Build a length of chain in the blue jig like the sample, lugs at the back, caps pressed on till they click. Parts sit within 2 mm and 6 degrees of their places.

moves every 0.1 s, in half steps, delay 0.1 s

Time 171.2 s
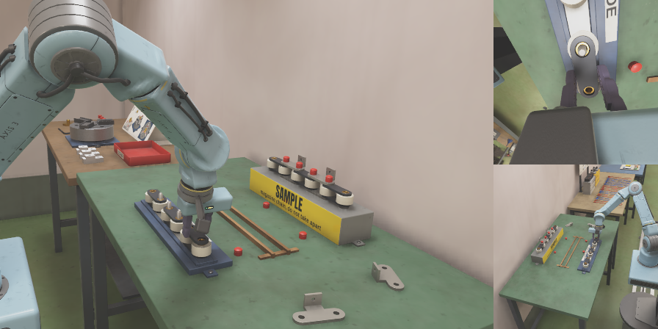C516 R472602462486596523587502549029e443505395

hold
hold
R500500500
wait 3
R500500500500500500514
R500500500500500500509
hold
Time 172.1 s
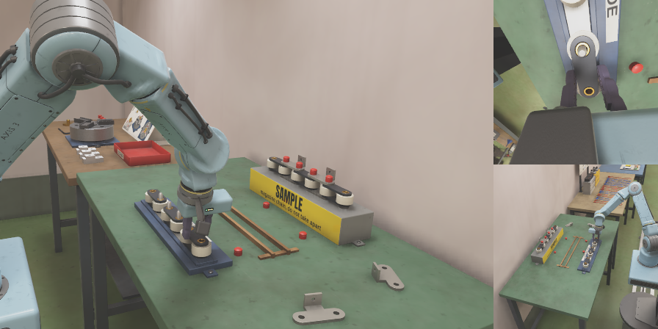C516 R472603462486596523587501549030e444505395

hold
hold
R497500498
R495496497
R499486497
R508478495500504500500
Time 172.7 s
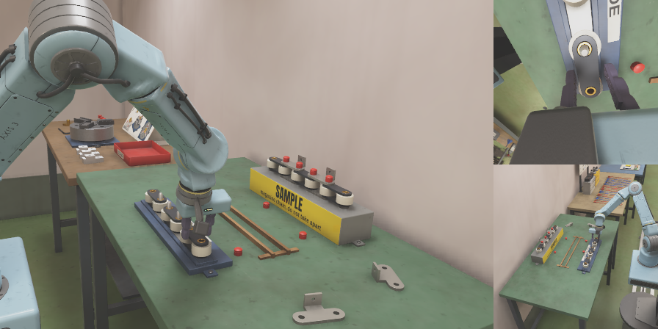C516 R471603462486596523587501549039e443505395

R521474487498512499500
R533478480496522500521
R538486476496530500500
R540492475497534498500
R540496475495536497500
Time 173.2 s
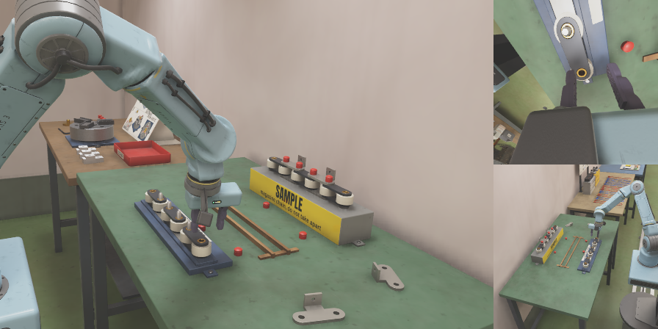C516 R477597458490597522594502535047e440501394

R542500476494536499500
R542500476496536500500
R540502475496536500500
R539502474494536499500
R540502475494536499500
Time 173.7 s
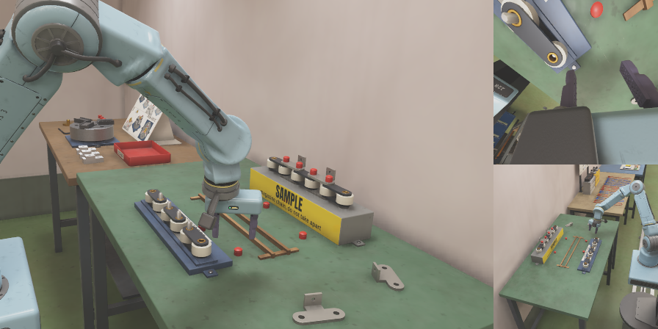C516 R489597451498598520600502501060e439500397

R540502475496536500500
R540504475495536501500
R540504475495534501500
R540502475495536501500e512508507
R539502474495536501500
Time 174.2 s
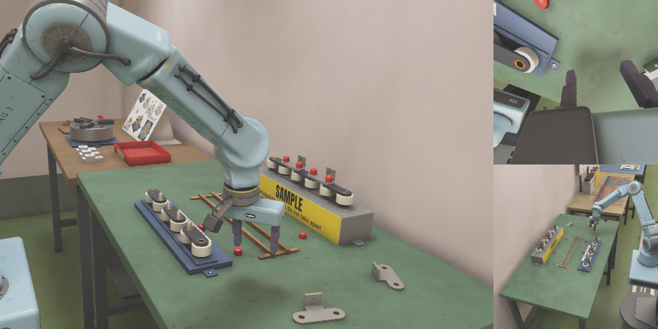C516 R500598444504599514594501467060e441500400

R540504472495536501500
R539504474495536501500
R538502476496536502500
R538502476495536504500
R539504474495536504500
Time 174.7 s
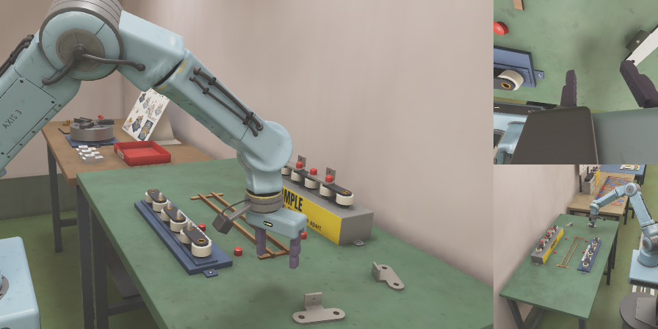C516 R510598437506600508577501436060e445503403

R538504476495534504500
R539504474495536504500
R538506476498536503500
R538508476498534503500
R538510476497534505500
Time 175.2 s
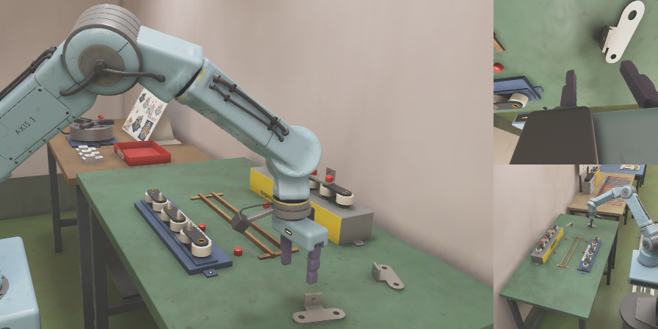C516 R521600430503600502551501414060e451509407

R536514477497532505500
R531518479498526503500
R526520483499518502500
R518522490500510500500
R508518495
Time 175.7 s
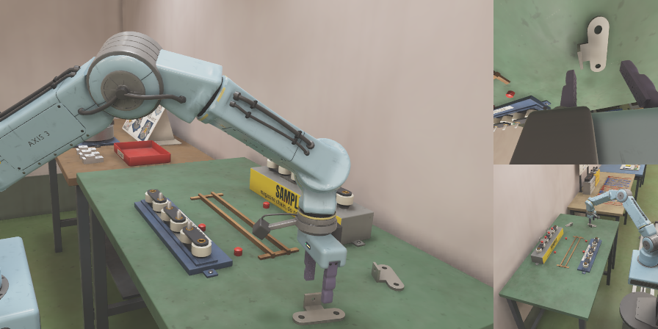C516 R530604424500600500526500404060e458517409

hold
hold
R500500500
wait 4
R498510499
R498522499
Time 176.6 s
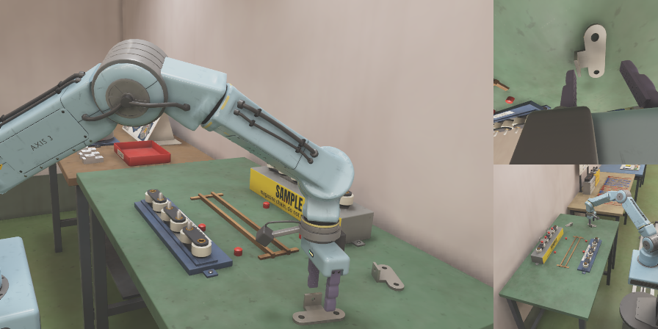C516 R531606423500600500525500403060e459519409

R500532500e510518492
R500538500
R500532500
R500520500
R500510500
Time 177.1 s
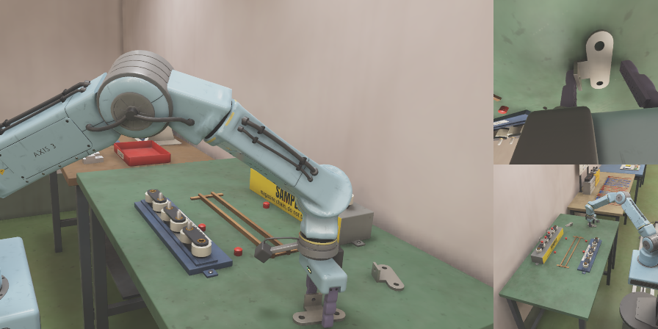C516 R531614423500600500525500403060e461523407

hold
R500500500500500500460
R500500500500500500460
R500500500500500500460
R500500500500500500460
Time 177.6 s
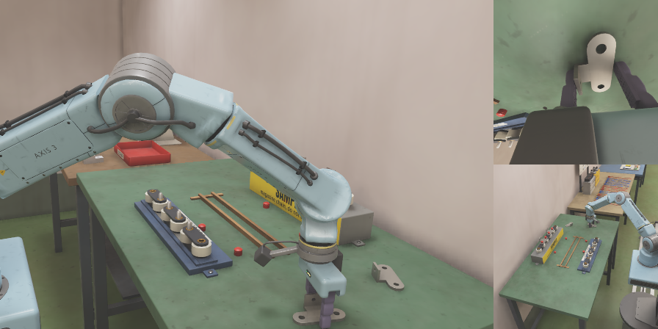C516 R531615423500600500525500403048e461523407

R500500500500500500490
R500500500500500500490
R500500500500500500490
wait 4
R500490500
R499476502
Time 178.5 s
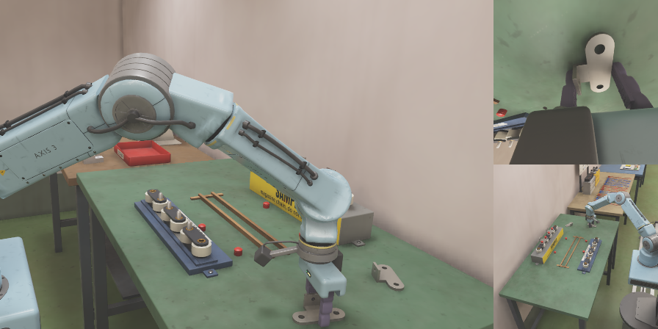C516 R531615423500600500525500403047e461523407

R491462511500504500500
R479454525500508500500
R461454547500516500500
R448462565499526502500
R439472576499532502500
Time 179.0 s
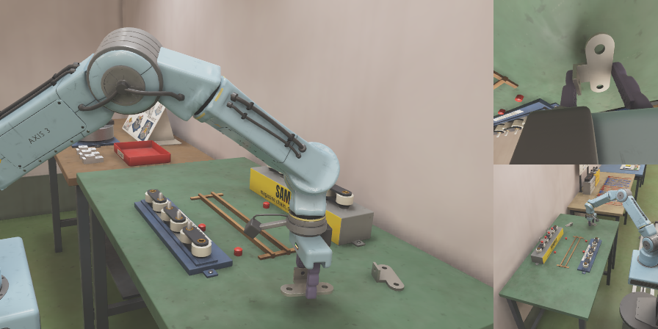C516 R525605430500600500515500401047e456515410

R438478575500534500500
R437480576500536500500e467458541
R437482576499534502500
R438484575501534503500
R436482578502536501500
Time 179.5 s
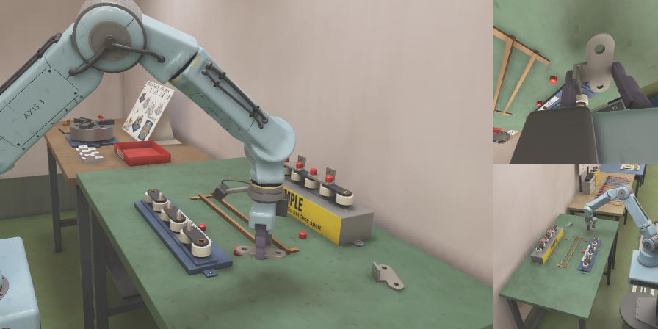C516 R508599451500600500483500401047e447502423

R437482576500536500500
R437482576500534500500
R438482575499534502500
R437482576499536502500
R436482578500536500500
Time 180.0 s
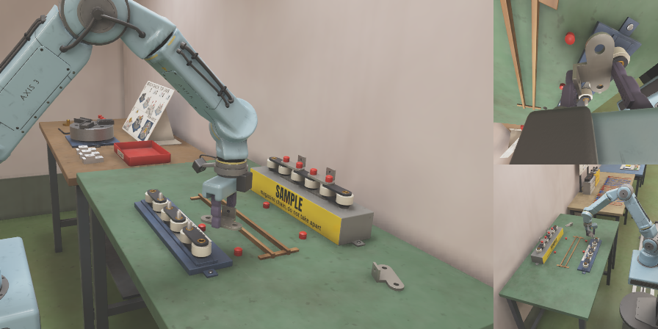C516 R491594472500600500451500413047e437494436

R437482576502534501500e466482538
R438484575502534501500e467486536
R438484577500536500500e465488540
R436484578499536502500
R437486576501534503500
